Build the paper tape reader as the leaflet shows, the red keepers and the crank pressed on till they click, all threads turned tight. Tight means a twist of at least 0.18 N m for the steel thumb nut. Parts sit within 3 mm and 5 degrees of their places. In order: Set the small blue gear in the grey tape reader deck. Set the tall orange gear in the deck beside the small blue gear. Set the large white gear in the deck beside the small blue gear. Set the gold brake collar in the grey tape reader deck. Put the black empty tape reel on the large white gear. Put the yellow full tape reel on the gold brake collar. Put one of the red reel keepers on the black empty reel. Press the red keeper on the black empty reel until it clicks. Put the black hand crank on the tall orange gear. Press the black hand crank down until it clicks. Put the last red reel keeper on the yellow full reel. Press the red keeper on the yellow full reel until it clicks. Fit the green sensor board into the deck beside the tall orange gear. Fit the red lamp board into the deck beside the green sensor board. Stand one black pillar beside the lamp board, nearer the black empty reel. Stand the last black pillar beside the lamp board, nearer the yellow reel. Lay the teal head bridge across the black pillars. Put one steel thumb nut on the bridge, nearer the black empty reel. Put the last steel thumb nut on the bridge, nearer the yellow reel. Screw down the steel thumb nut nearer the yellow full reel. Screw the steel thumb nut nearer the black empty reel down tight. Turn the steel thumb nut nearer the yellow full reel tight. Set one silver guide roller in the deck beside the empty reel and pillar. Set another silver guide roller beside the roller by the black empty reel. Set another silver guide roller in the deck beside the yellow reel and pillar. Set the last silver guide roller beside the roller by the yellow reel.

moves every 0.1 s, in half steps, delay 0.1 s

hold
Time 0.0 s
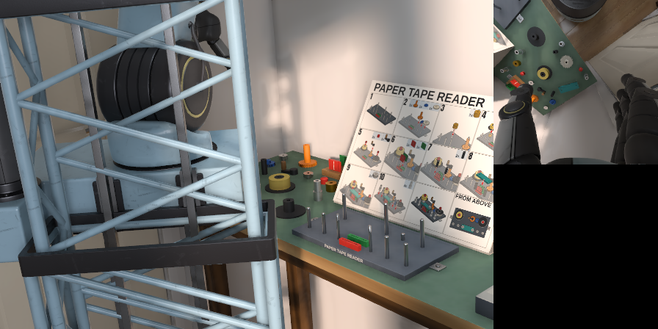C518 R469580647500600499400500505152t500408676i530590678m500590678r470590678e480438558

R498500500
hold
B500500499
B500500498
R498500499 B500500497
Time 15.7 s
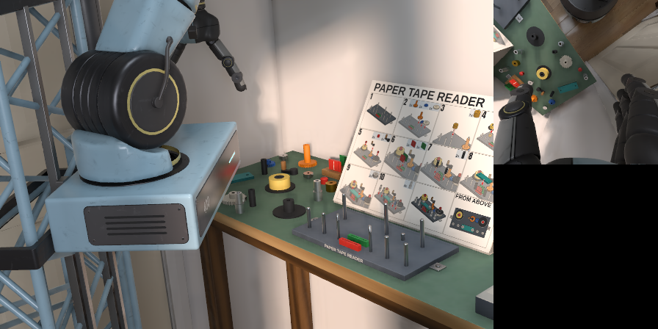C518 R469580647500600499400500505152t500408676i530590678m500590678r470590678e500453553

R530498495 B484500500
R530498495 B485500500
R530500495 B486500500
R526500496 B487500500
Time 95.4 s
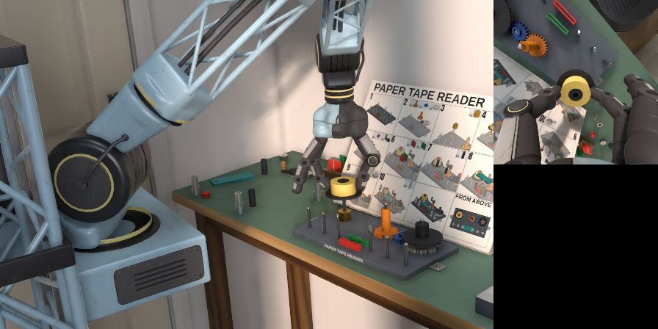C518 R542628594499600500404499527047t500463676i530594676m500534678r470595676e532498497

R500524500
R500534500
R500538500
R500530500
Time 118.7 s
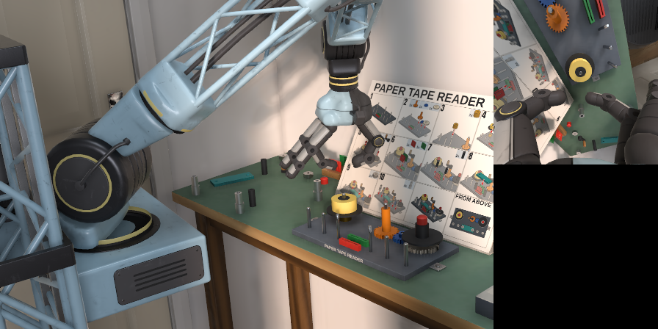C518 R543622602496600505401497483032t500471658i530625657m500526660r470624657e537505494

R453518601507478504500e527542576
R458520601507480504500e524544579
R458522603509480504500e520546580
R460522605507484504500e515546585
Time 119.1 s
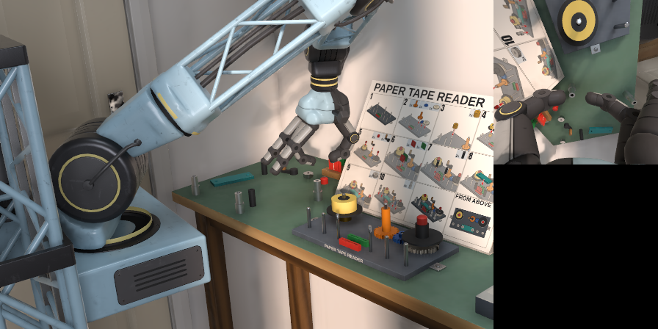C518 R534625623492599508405495469032t500471658i530625657m500526660r470624657e542514511

R464524604e507542593
R469526605e498538599
R471528606e492538601
R476528607e488540600
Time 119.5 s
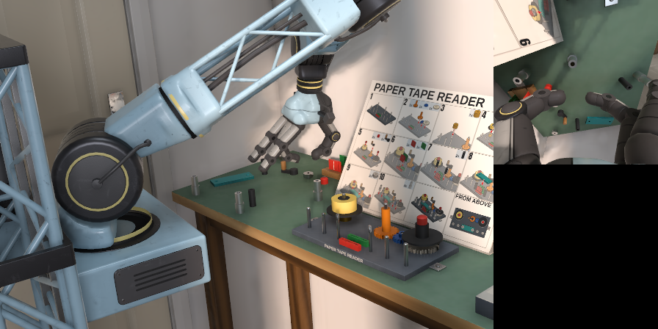C518 R526630644489599510408494462032t500471658i530625657m500526660r470624657e544523530

R480528608e483542597
R484528607e479546596
R490528608e475550597
R495528596e475546583
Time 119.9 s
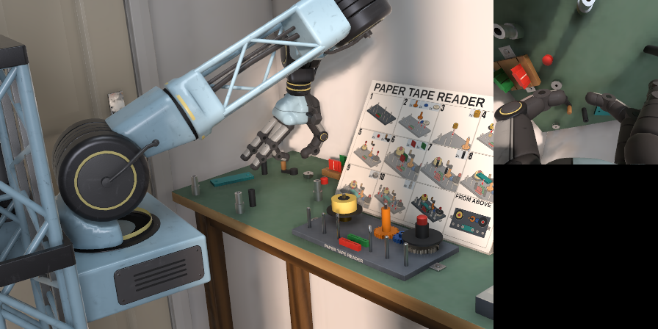C518 R522636667489599510408493462032t500471658i530625657m500526660r470624657e540532551

R500528574e479540565
R504520547503500497500e487526538
R505510519
hold
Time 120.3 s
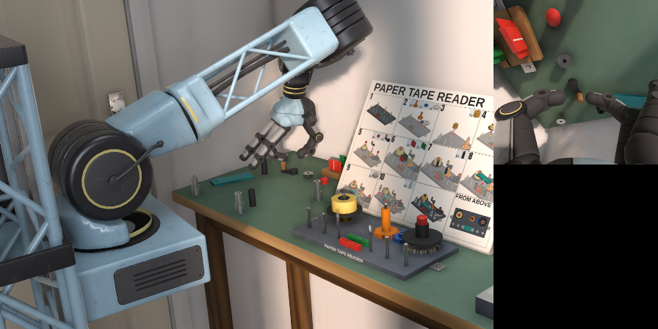C518 R521642683489599510408494462032t500471658i530625657m500526660r470624657e536541566

hold
hold
R500500500
R500504500
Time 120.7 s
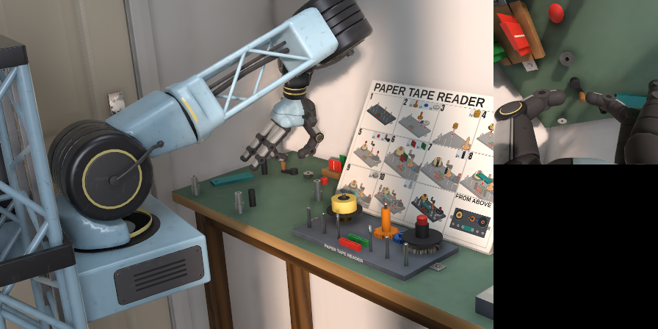C518 R521642683490599511408495462032t500471658i530625657m500526660r470624657e536541566

R500522500500498500500
R500542498
R500548498
R500542498
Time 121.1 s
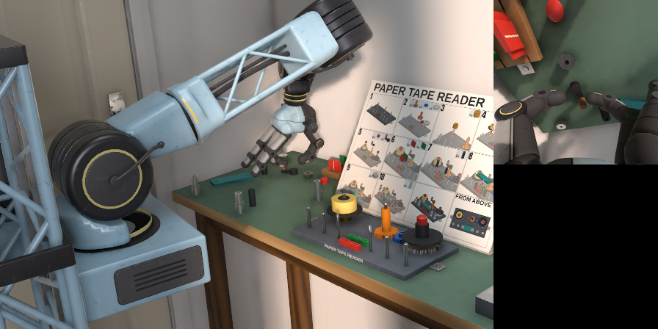C518 R521648683490599511408495461032t500471658i530625657m500526660r470624657e536543567

R500524500
hold
R500500500500498500500
Rt500503501m500499501
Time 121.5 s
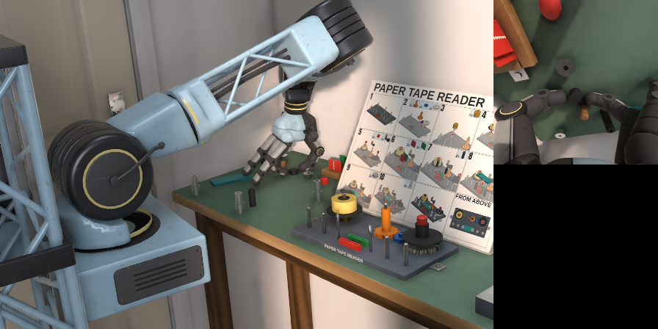C518 R521652683490599511408495461032t500471657i530625657m500526660r470624657e536545568

Rt500507500m500495500
hold
Rm500495500
Rm500495500
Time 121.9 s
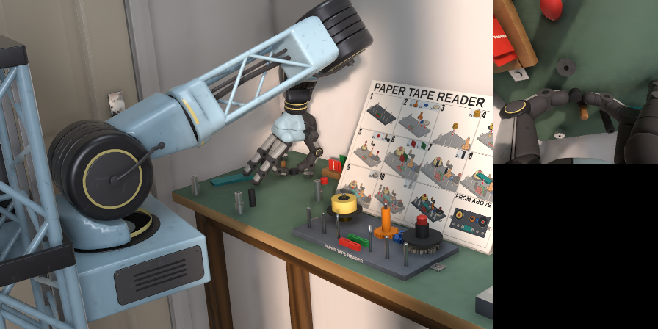C518 R521652683490599511408495460022t500477657i530625657m500522660r470624657e536546568

Rm500496500
Rt500497500m500499499
Rt500499499i500497503m500497498r500498501
Rt500500499i500493506m500496498r500494505
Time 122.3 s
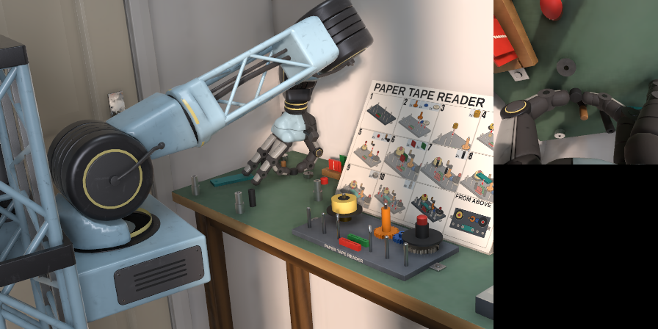C518 R521652683490599511408495461020t500477657i530625657m500520660r470624657e536546568

Rt500503499i500493506r500492506
Ri500492506r500492506
Ri500492506m500497499r500492506
Ri500492506r500492505
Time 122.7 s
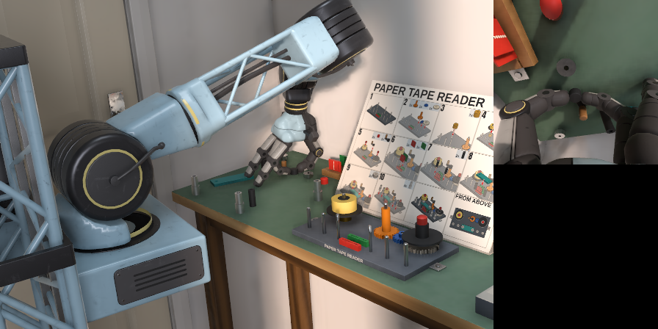C518 R521652683490599511408495461018t500477657i530617663m500519659r470616664e536546568

R500498498t500503499i500492505m500496499r500492505
R493484487i500492505r500492505
R485468473i500492505r500492505e507470471
R481454443502502500500i500492505r500493504e515452447
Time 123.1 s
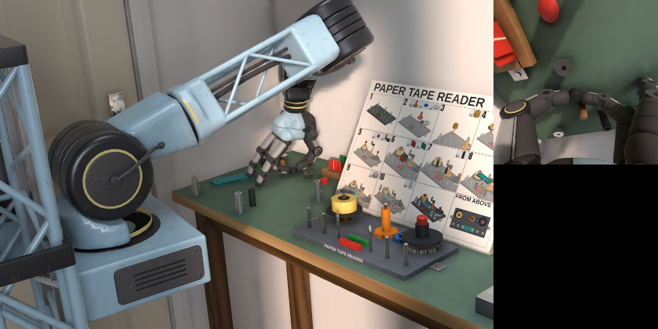C518 R520650682489599510408494461018t500478657i530609668m500519660r470608669e537545567

R484454413500504500500i500492505r500493504e520438423
R496458394500506500500e522434408
R507464389500506500500
R519472388500506500500
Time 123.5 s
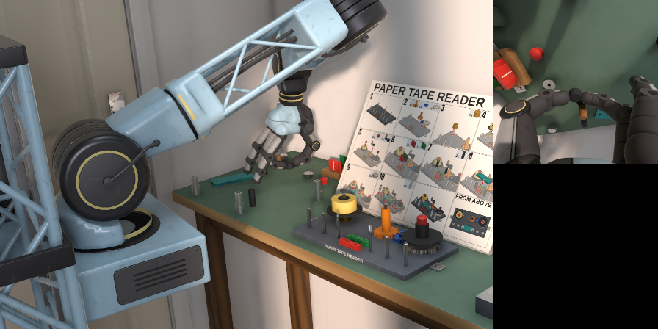C518 R518641664491599512407496464018t500478657i530601673m500519660r470601673e540533553

R525474388500508502500e515452395
R529476387499508502500e512460394
R534480388499508502500e508464395
R536482390498506500500e503464396
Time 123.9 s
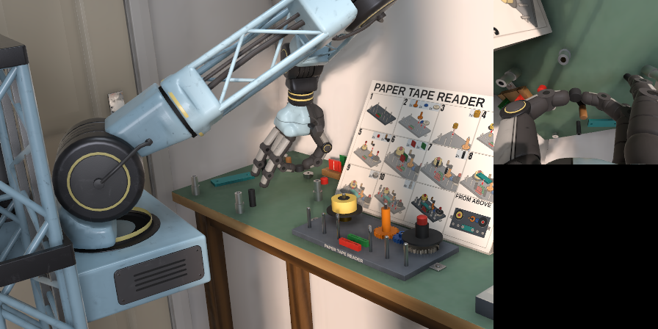C518 R523636642492599513405496469018t500478657i530601674m500519660r470600673e543522531

R539482391500506500500e498468395
R543484392500508500500e494470394
R543486392498508500500e492476395
R546486396498508500500
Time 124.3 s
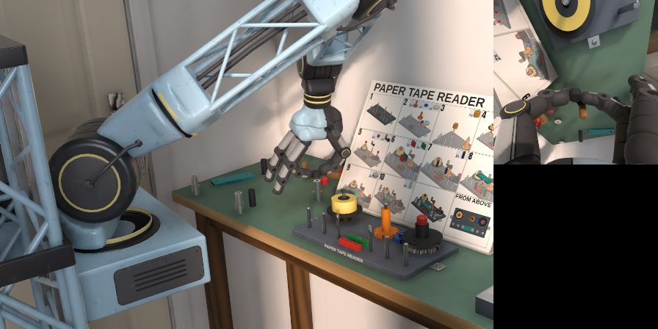C518 R531633619493599514404497474018t500478657i530601674m500519660r470600673e543515509

R546488396500508500500
R550488397500508500500
R550488397500508500500e479490400
R553490400500506500500e479496402
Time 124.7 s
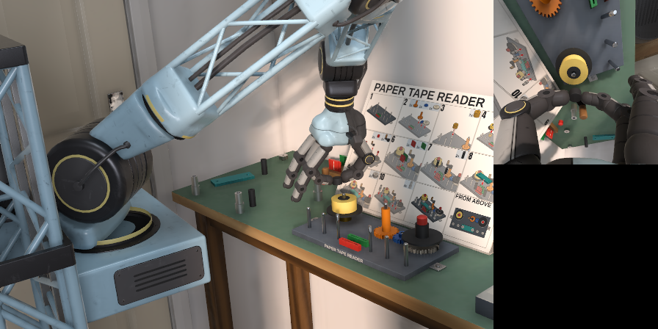C518 R541630598494599515402497479018t500478657i530601674m500519660r470600673e539510488

R555492399500506500500e477498407
R560492402498508500500e474500414
R558496411498506500500e477506423
R552504435e487510448
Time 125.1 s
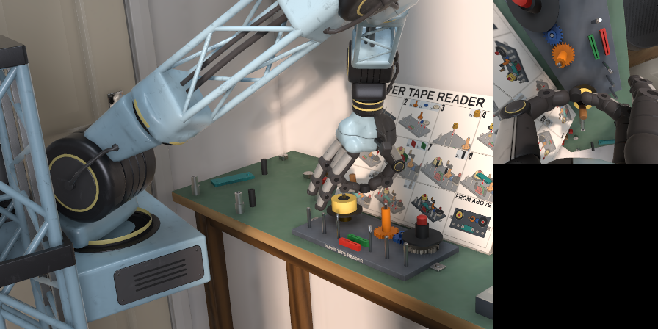C518 R553628577494599515401497484018t500478657i530601674m500519660r470600673e535509468

R540510461500502498500e497512472
R523508484
hold
hold
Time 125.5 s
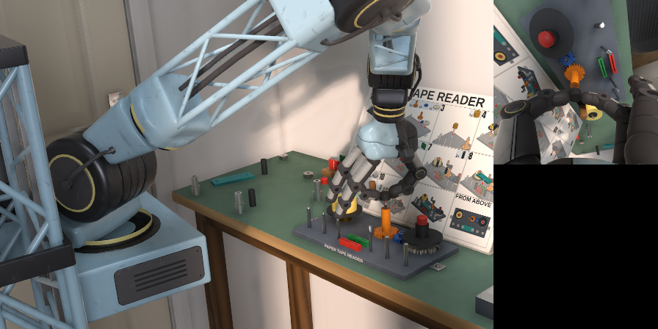C518 R559629570495599516401497485018t500478657i530601674m500519660r470600673e533512460

hold
R502504500503498503500
R504508499506496507500
R504512499504498507500
